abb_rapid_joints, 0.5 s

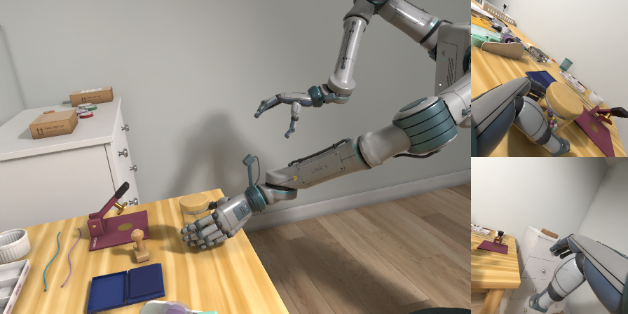R joints 132 7 37 113 5 68 -43, 608 32 189, 59 26 -77, 81 -10 58, 93, tips 15 -7 122, 21 101 119, 4 102 123, -13 103 119, -28 100 99. L joints 73 47 78 69 -17 56 -3, 762 380 56, 93 -17 -34, -16 -98 7, 93, tips 15 9 122, 21 -102 119, 4 -103 123, -12 -103 119, -28 -100 99. Torso joints 734. Camera 458 1170 493, 22 -92 -33, -97 -20 -11
T_ROB_R: MoveAbsJ [132.5,7.2,37.1,113.3,4.7,68.0,-42.9], vmax, fine, tool0;
T_ROB_R: g_MoveTo 93.1;
T_ROB_R: Set_thumb [15.3,-7.2,122.2];
T_ROB_R: Set_index [21.0,100.9,119.5];
T_ROB_R: Set_middle [3.6,102.0,123.2];
T_ROB_R: Set_ring [-13.0,102.9,119.2];
T_ROB_R: Set_little [-28.4,99.7,99.5];
T_ROB_L: MoveAbsJ [72.8,47.3,78.2,68.6,-16.6,56.3,-3.5], vmax, fine, tool0;
T_ROB_L: g_MoveTo 93.1;
T_ROB_L: Set_thumb [14.8,8.5,121.7];
T_ROB_L: Set_index [21.5,-102.0,119.3];
T_ROB_L: Set_middle [3.6,-103.5,123.2];
T_ROB_L: Set_ring [-12.4,-103.4,119.2];
T_ROB_L: Set_little [-28.5,-99.8,99.4];
Set_torso [734.0];

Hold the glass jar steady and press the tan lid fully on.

T_ROB_R: Set_thumb [15.3,-7.8,122.1];
T_ROB_R: Set_middle [4.0,102.4,123.0];
T_ROB_R: Set_ring [-12.9,102.7,119.1];
T_ROB_R: Set_little [-28.2,99.7,99.4];
T_ROB_L: MoveAbsJ [74.6,56.7,76.0,83.2,-20.0,62.5,-4.4], vmax, fine, tool0;
T_ROB_L: Set_thumb [14.4,9.2,121.9];
T_ROB_L: Set_index [21.1,-102.6,119.4];
T_ROB_L: Set_middle [3.6,-103.4,123.2];
T_ROB_L: Set_ring [-12.3,-104.1,119.8];
T_ROB_L: Set_little [-28.5,-99.9,99.1];
